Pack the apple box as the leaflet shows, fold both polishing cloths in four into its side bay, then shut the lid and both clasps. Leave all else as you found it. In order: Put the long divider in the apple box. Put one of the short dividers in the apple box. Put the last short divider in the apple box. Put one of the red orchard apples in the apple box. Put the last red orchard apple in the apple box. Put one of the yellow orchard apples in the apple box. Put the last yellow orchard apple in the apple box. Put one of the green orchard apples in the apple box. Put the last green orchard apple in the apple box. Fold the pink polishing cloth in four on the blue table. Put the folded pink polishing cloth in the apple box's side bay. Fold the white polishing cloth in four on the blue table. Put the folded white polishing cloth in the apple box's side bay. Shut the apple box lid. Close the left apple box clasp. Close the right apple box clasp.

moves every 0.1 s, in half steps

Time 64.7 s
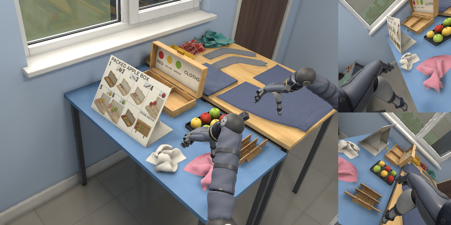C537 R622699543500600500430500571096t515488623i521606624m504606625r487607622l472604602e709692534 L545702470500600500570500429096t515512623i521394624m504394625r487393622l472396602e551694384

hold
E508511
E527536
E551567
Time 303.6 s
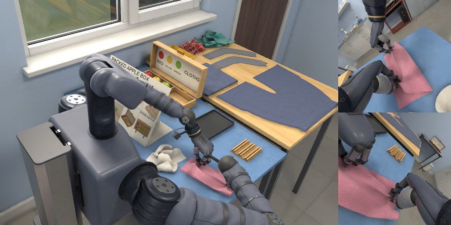C537 R583758484500600499565501576000t513538624i524549625m506550625r490542556l478542551e584695387 L554758511500600500419500559000t513459625i523451625m506448625r490457556l478458551e465683550

R503498502t502482500i500523500m500524500r500498508l501498507 L498498503t502521500i502478501m500482500r500502508l501503506
R502498504t501477501i501523499m500522501l500499505 L498498503t502524500i500476499m500478500r500501505l501502506
R502498504t500483501i500516500 Li500485499m500486501
Rt500494500i500506500m500504500r500500502l500500502 L497498500t500506500i499494499m500494500r500500502
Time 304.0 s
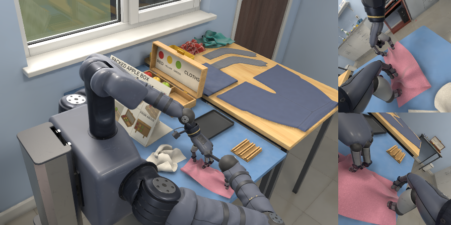C537 R584758484500600499565501576039t515520624i524574625m506574625r490540564l478540557e584694387 L553758512500600500419500559039t515480624i524426625m506426625r490459563l479461558e464683550

R502498501r500500502 L497496500i500499500l500500501
R502496501i500499500 L498496503r500500502
R503496502t500501500l500500501 Lr500500502
L499498502
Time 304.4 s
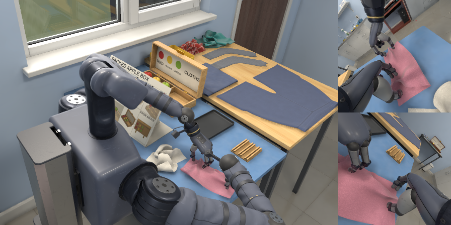C537 R584757485500600499565501576041t515519624i524574625m506575625r490540566l478540559e584694387 L553757512500600500419500559041t515481624i524425625m506425625r490459565l479461559e464682551

R500498503 L499498502
R500498503l501499501 L499498502
R502498501 L499498502
R502498501 L499498502
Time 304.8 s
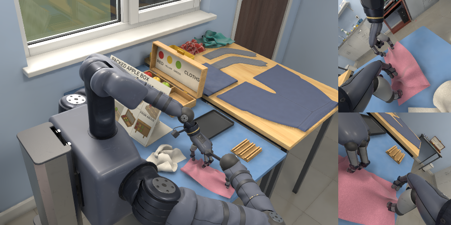C537 R585757485500600499565501576040t515519624i524574625m506575625r490540566l479539560e584694388 L552757512500600500419500559041t515481624i524425625m506425625r490459566l479461559e463682551

R502498501 L499498502
hold
hold
R500482500 L497482500e500482503
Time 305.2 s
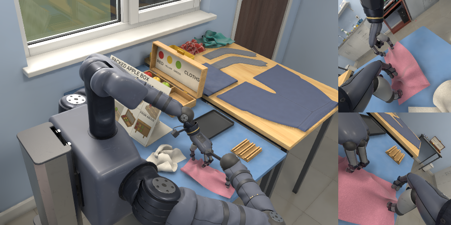C537 R585757485500600499565501576040t515519624i524574625m506575625r490540566l479539560e584694388 L552757513500600500419500559041t515481624i524425625m506425625r490459566l479461559e463682551

R502466501 L497466500
R502460501 L499460502
R501460498 L496460502
R508450493 L491450511
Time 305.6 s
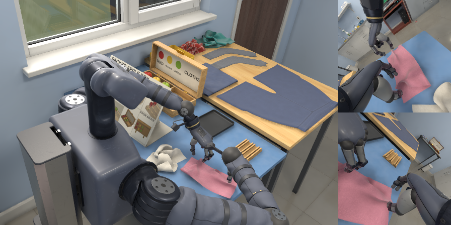C537 R585749485500600499565501576040t515519624i524574625m506575625r490540566l479539560e585690388 L552749513500600500419500559041t515481624i524425625m506425625r490459566l479461559e462677552

R514440488 L487440517
R517434485 L484434521
R515436484 L485434519e475464509
R515436484 L486436522
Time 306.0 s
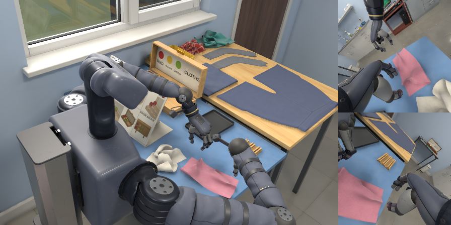C537 R589734482500600499565500576040t515519624i524574625m506575625r490540566l479539560e586684384 L548734518500600500419500559041t515481624i524425625m506425625r490459566l479461559e456671554

R517440485 L485442519
R510462490 L491464511
L496486505
R500500500
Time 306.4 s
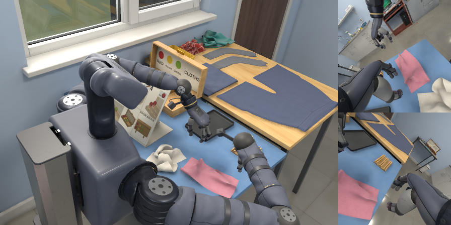C537 R591727480500600499565501576040t515519624i524574625m506575625r490540566l479539560e587680381 L547727520500600500419500559041t515481624i524425625m506425625r490459566l479461559e453667555

hold
hold
Lt515494500i501489500m500496502r500501501
Lt541473493i502467496m500477504r499500517l500501504
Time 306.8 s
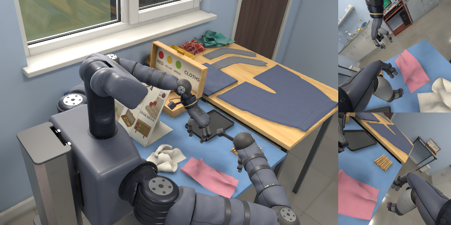C537 R591727480500600499565501576040t515519624i524574625m506575625r490540566l479539560e587680381 L547727520500600500419500559043t525478625i524418626m506422626r490460567l479461559e453667555

Lt550452477i503444482m499455498r496474548l497492529
Lt534438461i501450476m498440484r492421545l487458544
Lt496438456i500471481m498453480r494403513l478424524
Lt485460470r496426482l483427495
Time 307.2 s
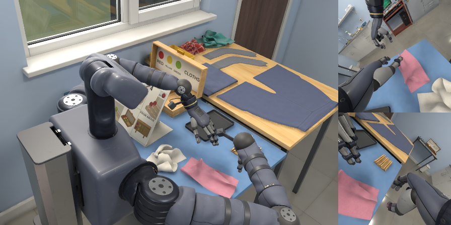C537 R591727480500600499565501576040t515519624i524574625m506575625r490540566l479539560e587680381 L547727520500600500419500559031t565405581i526362603m504357612r483374613l461403603e453667555

Lt490484488i500494493m500490491r500477488l495468489
Lt497501501i497506506m500502501r500497498l501491493
Lt499514510i491536524m499543518r501522513l502506504
Lt491527513i491569528m500589502r504571509l506535512
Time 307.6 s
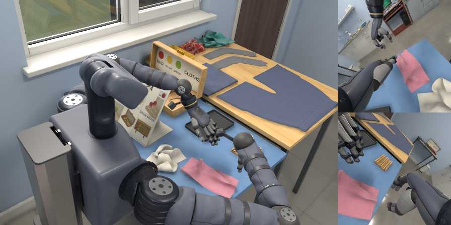C537 R591727480500600499565501576040t515519624i524574625m506575625r490540566l479539560e587680381 L547727520500600500419500559009t556406583i519382618m504381623r483377614l461388595e453667555

Lt480539508i495575515m502591464r507592474l514570495
Lt469543496i500554501m503554453r506566452l516565466
Lt475532493m502515471r503524455l504536458
Lt485518495i500509498m500503492l504508477
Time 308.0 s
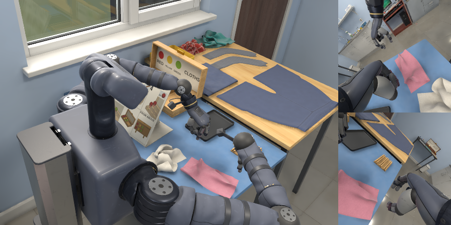C537 R591727480500600499565501576040t515519624i524574625m506575625r490540566l479539560e587680381 L547727520500600500419500559000t525452582i517447626m506456580r490460570l476461565e453667555

Lt495505498i500506498m500501494l503500492
Ri500501500 Lt498502499i500503499m500500495l502500496
Rt515505501i501511500m500504502r500500501
Rt541527493i502532496m500521503r499500517l500500505
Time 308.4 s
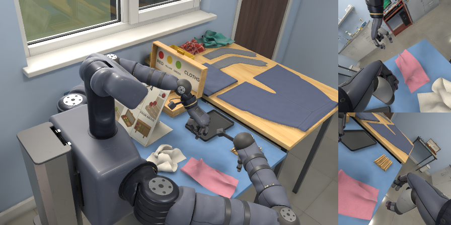C537 R591727480500600499565501576042t525522625i524581626m506578626r490540567l479539560e587680381 L547727520500600500419500559000t522456581i517451625m506457575r490460566l478461560e453667555

Rt551548477i502550486m499554495r496527548l496508528 Li500501500
Rt535562461i502553475m498567479r492579545l487541543
Rt496562456i500531481m498550476r493597514l479575523
Rt490537471i500513489m499523483r496573483l485573495
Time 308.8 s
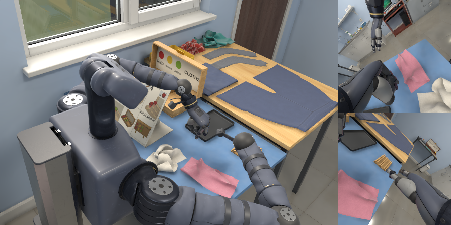C537 R591727480500600499565501576033t566595580i526638603m504648607r482626613l461597603e587680381 L547727520500600500419500559000t522456581i517453624m506457575r490460566l478461559e453667555

Rt488515490i500504495m500504496r500522488l494536487
Rt497500501i497493507m500491507r501503497l499510491
Rt496487509i491463523m499457521r501480511l500495503
Rt489473512i491430526m500413504r504432510l507461513
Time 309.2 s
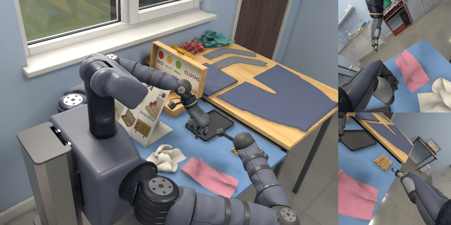C537 R591727480500600499565501576010t559593583i520616619m504620623r483624613l459613593e587680381 L547727520500600500419500559000t522456581i517453624m506457575r490460566l478461559e453667555

Rt477462507i496423513m502410466r506409476l516428495
Rt464458495i500446500m502444450r506432451l517433467
Rt469459494i500478497m502483464r503473458l504465460
Rt472460492i499492498r501496484l505493474
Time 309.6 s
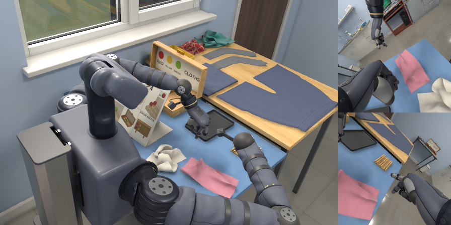C537 R591727480500600499565501576000t551587591i515561628m506544576r490540571l476539565e587680381 L547727520500600500419500559000t522456581i517453624m506457575r490460566l478461559e453667555

Rt474460491i499494499r500499494l503500491
R500504503t475459490r500501495 L501504498
R496528515500496500500i498494498 L505528496500496500500
R494556528500492500500t488456485l500500499 L512556494500492500500
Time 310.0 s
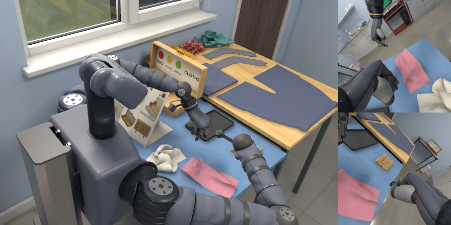C537 R590731482500600499564501577000t533563583i516555626m506544574r490540566l477538560e587681383 L547731519500600500418500557000t522456581i517453624m506457575r490460566l478461559e454668555

R493570535500490500500t490470496i498497499 L515570494500488500500e519522495
R493570535500490500500t496492498i498496499 L513570493500488500500e516520495
R493568535501490498500t498495498i499496499e493528532 L512568491500490500500e521524496
R493564532503492500500t498496499i499496499e493526532 L512566491501490498500
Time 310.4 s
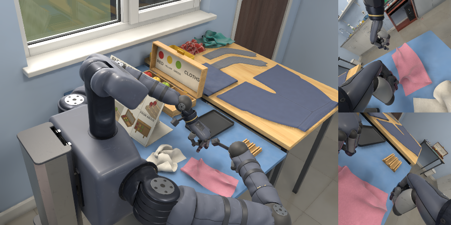C537 R589746490500600499558501582000t526545580i516552626m506544574r490541566l477538560e586687390 L551746518499600500414500551000t522456581i517453624m506457575r490460566l478461559e458674554

R493550522t497498500i500496499 L508550493501494498500
R495536509 L502534497
R495526504t498500500 L501524498
R495526504t498500500 L501522496
